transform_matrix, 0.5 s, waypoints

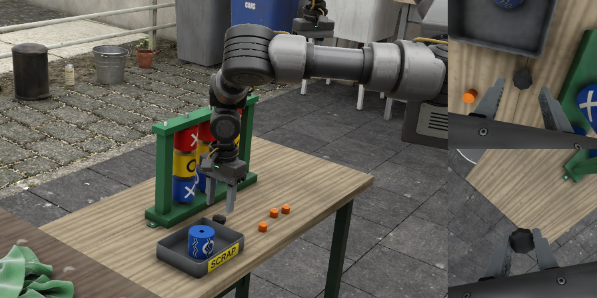R 445 -232 329, 0 0 -100, 75 66 0, 29. L 520 238 66, 0 0 -100, 96 -30 0, 50. Base. Camera 56 1536 783, 31 -87 -38, -93 -36 6
right matrix: -0.664 0.748 0.001 0.445 0.748 0.664 0.000 -0.232 -0.001 0.000 -1.000 0.329; gripper: 0.029
left matrix: 0.296 0.955 -0.003 0.520 0.955 -0.296 0.005 0.238 0.004 -0.004 -1.000 0.066; gripper: 0.050
base: 0.000 0.000 0.000

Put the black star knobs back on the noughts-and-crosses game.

right matrix: -0.664 0.748 0.001 0.445 0.748 0.664 0.000 -0.233 -0.001 0.000 -1.000 0.328; gripper: 0.018
left matrix: 0.296 0.955 -0.002 0.520 0.955 -0.296 0.001 0.236 0.000 -0.002 -1.000 0.024
